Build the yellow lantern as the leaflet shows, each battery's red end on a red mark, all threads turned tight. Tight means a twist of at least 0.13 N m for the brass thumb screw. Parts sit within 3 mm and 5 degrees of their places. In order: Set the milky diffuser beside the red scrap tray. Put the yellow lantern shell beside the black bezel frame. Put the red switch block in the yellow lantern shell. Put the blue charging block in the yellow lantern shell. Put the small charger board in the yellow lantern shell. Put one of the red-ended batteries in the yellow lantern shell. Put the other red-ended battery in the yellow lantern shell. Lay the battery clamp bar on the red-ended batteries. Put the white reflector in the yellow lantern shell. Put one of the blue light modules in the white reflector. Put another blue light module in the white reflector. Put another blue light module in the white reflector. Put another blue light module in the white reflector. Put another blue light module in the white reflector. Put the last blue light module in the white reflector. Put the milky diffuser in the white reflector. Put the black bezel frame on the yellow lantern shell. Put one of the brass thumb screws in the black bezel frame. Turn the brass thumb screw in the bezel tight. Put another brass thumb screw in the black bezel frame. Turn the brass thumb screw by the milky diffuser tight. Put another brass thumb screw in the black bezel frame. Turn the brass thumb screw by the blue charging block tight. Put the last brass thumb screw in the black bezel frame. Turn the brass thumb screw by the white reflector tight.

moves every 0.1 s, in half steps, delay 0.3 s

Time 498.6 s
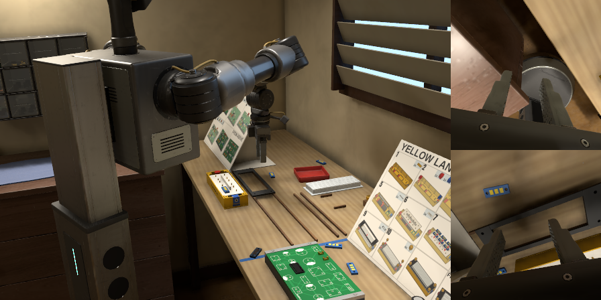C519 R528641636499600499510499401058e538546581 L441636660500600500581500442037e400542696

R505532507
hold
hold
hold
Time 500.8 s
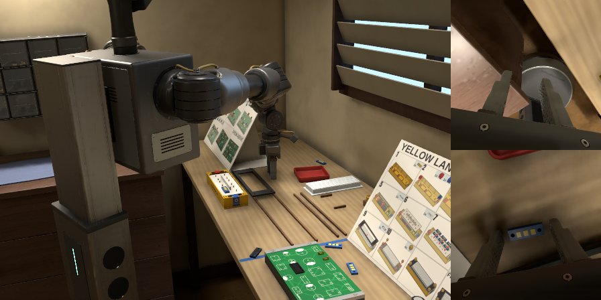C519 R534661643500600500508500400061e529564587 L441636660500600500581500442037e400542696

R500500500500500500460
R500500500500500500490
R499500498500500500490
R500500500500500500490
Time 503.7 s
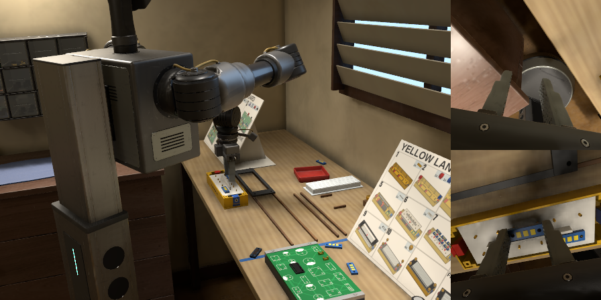C519 R496648610500600500526500404043e540550580 L441636661500600500581500442037e400542696

R501504502
R500506500
R500508500
R500506500
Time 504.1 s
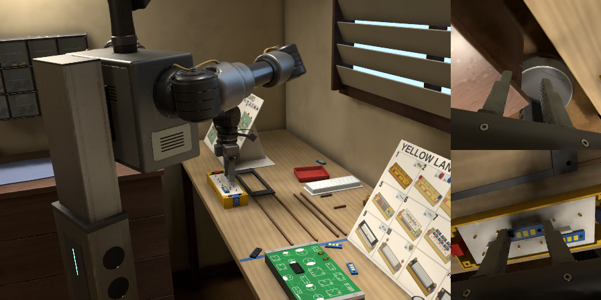C519 R496649610500600500526500404043e540550580 L441636660500600500581500442037e400542696

R500506500
R500506500
hold
hold
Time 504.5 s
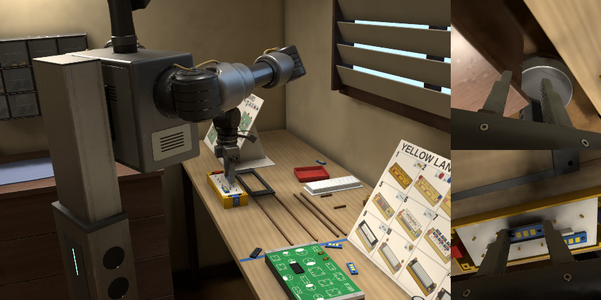C519 R496650610500600500526500404043e540551580 L441636660500600500581500442037e400542696

R500500500
R500504500
R500508500
R500510500
R500510500
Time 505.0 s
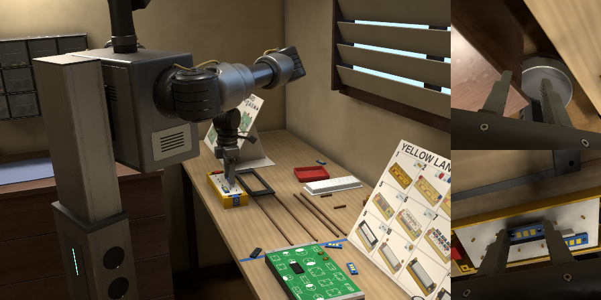C519 R496651610500600500526500404043e540552581 L441636660500600500581500442037e400542696

R500508500
hold
R500500500
hold
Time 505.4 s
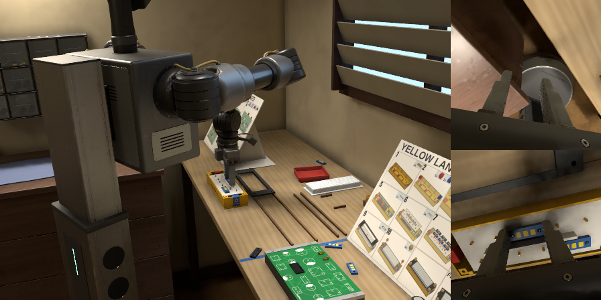C519 R496652610500600500526500404043e539553581 L441636660500600500581500442037e400542696

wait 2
R499500498
hold
R499500498500500500510
R500500500500500500504
hold
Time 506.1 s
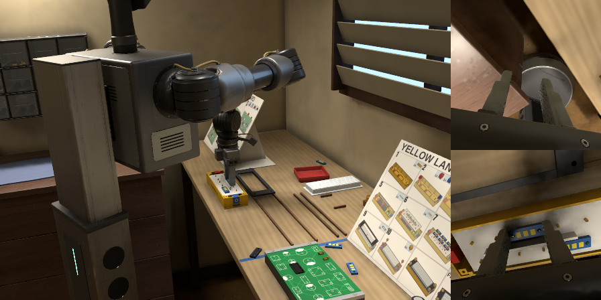C519 R496652610500600500526500404043e539553581 L441636660500600500581500442037e400542696

hold
hold
hold
hold
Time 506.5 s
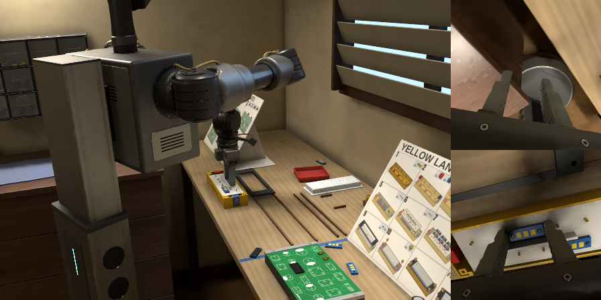C519 R496652610500600500526500404047e539553581 L441636660500600500581500442037e400542696

R501474497 L521502495502510499503
R504448492 L545504491501522497508
R524430471500496500500 L577506486501536494500
R546438444500492500500 L598506484503546493505
R568456415500488500500 L613508481504554492500
R581478396500488500500 L617508480506556491505
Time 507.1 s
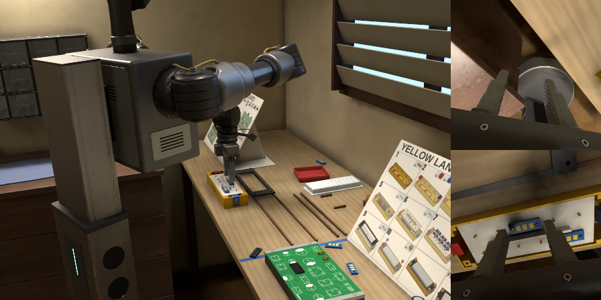C519 R496646610500600500527500404047e540550580 L446637660501600500576499435045e403542696

R589490386500486500500e585480394 L617512480506556491500e590506472
R589494386500486500500 L613518481506554491503e588508469
R589492386498486501500 L598530484506546491500
R589492386498486501500 L576544487505536494500
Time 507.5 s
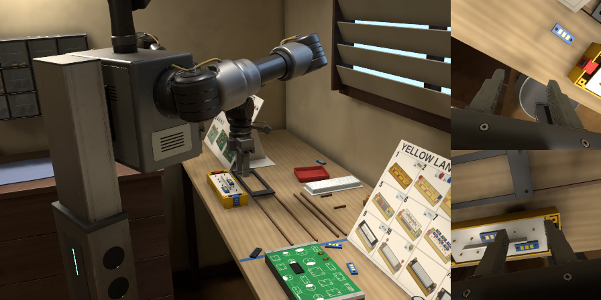C519 R509639594500600500533500406047e552542568 L467639656506600502550498413055e420544693

R589492386499486498500 L546548493504522495500
R586494388499486498500 L521542495
R577494396499488498500e535494353 L503526501
R569494409498488501500e519494366 L498512501
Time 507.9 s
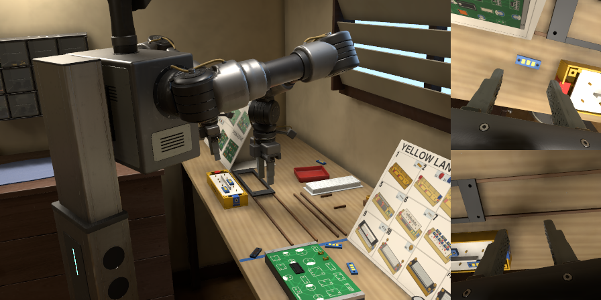C519 R527637570500600500543500410047e570540537 L485646653511599503522500402058e436549687

R551496433500492500500 L498502501500500500500
R537498455500494500500
R519498478
hold
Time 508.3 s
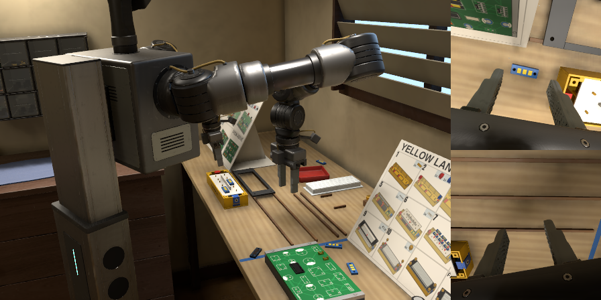C519 R539636554500600500549500413047e574539516 L486649653512599503521500402058e437552687

hold
hold
hold
L500518500
